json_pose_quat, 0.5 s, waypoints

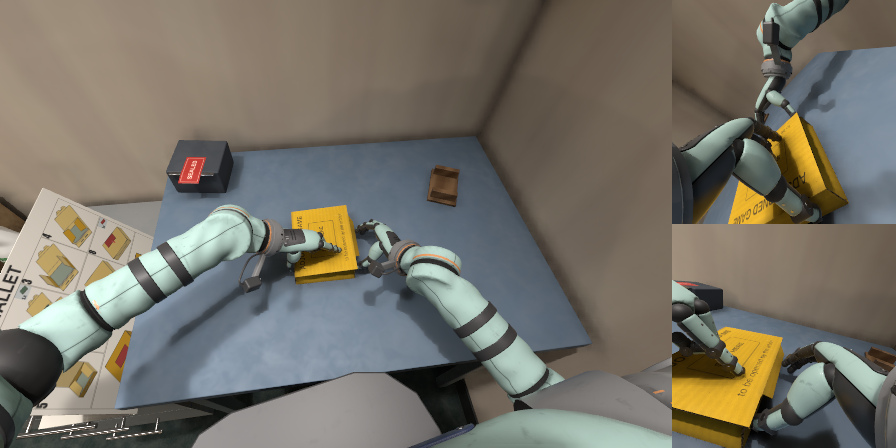R 421 -186 808, 29 49 -82, 93 -35 12, 70, tips 14 -2 104, 18 81 105, 4 80 105. L 416 -89 818, 1 -25 -97, -3 97 -25, 63, tips 13 13 102, 13 -89 104, 5 -37 62. Base. Head -17 50. Camera 113 -23 1391, 54 -19 -82, -29 -96 3
{"right": {"position": [0.421, -0.186, 0.808], "rotation": [0.120, -0.775, -0.558, -0.273], "gripper": 0.070, "thumb": [0.014, -0.002, 0.104], "index": [0.018, 0.081, 0.105], "middle": [0.004, 0.080, 0.105]}, "left": {"position": [0.416, -0.089, 0.818], "rotation": [0.004, -0.017, 0.992, -0.125], "gripper": 0.063, "thumb": [0.013, 0.013, 0.102], "index": [0.013, -0.089, 0.104], "middle": [0.005, -0.037, 0.062]}, "base": [0.000, 0.000, 0.000], "head": [-0.296, 0.875]}

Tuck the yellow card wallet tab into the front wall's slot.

{"right": {"position": [0.423, -0.183, 0.806], "rotation": [0.148, -0.772, -0.561, -0.258], "thumb": [0.027, -0.002, 0.104]}, "left": {"position": [0.414, -0.092, 0.818], "rotation": [0.007, -0.020, 0.993, -0.117], "gripper": 0.049, "thumb": [0.017, 0.005, 0.104], "index": [0.013, -0.088, 0.104], "middle": [0.005, -0.036, 0.062]}, "head": [-0.294, 0.874]}
